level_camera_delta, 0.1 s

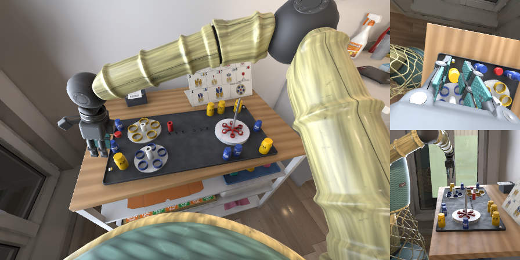R -327 427 330, -27 96 -4, -12 1 99, 28. Camera 1373, 0 71 70, 100 0 0

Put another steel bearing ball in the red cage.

R475540496500495504500
